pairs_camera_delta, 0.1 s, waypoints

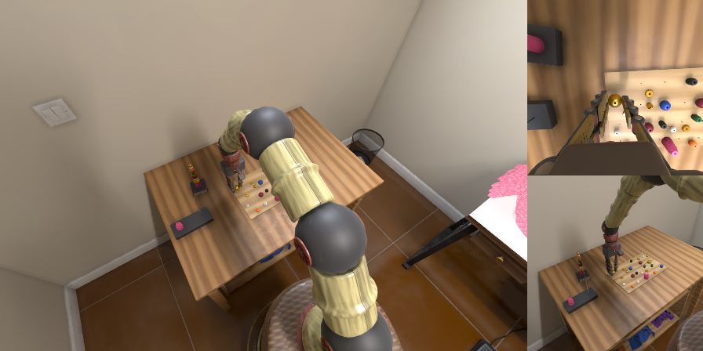R -126 45 1099, 0 58 81, 84 -44 31, 28. Base. Camera 977, 0 -58 -81

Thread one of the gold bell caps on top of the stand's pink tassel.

position x=-32 y=-14 z=-66 rotation rx=-0.4 ry=+0.1 rz=+0.1 grip=-10 | base forward=+1 left=-1 turn_left=+0.0
